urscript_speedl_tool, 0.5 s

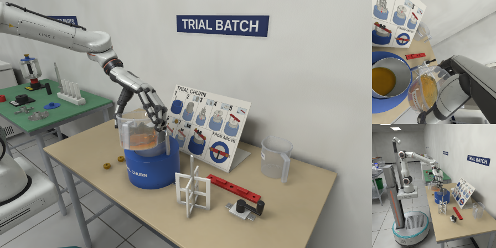R -170 370 759, -5 93 -35, 98 -1 -17, 134, tips 22 -10 174, 30 149 175, 6 140 179, -18 142 173, -39 140 150. Base. Camera 641, -1 44 90, 100 3 0

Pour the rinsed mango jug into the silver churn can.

speedl(in_tool([0.003, 0.000, 0.001, 0.00, -0.12, 0.00]), a=5)
rq_move(32)
set_thumb([0.000, 0.000, 0.000])
set_index([0.000, 0.000, 0.000])
set_middle([0.000, 0.000, 0.000])
set_ring([0.000, 0.000, 0.000])
set_little([0.000, 0.000, 0.000])
set_base([0.000, 0.000, 0.000])
